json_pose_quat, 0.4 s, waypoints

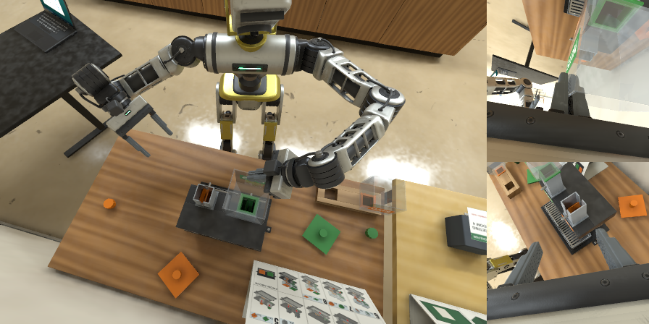R 401 -255 378, 41 58 -71, 82 -58 0, 78. L 488 22 368, -15 -69 -71, 98 -21 0, 3. Base. Camera 683 8 933, -38 -2 -92, -5 100 -1
{"right": {"position": [0.401, -0.255, 0.378], "rotation": [0.176, -0.820, -0.426, -0.340], "gripper": 0.078}, "left": {"position": [0.488, 0.022, 0.368], "rotation": [0.241, 0.719, 0.579, -0.298], "gripper": 0.003}, "base": [0.000, 0.000, 0.000]}

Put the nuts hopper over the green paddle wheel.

{"right": {"position": [0.401, -0.256, 0.378], "rotation": [0.176, -0.819, -0.424, -0.343]}, "left": {"position": [0.488, 0.022, 0.366], "rotation": [0.244, 0.720, 0.578, -0.297], "gripper": 0.000}}
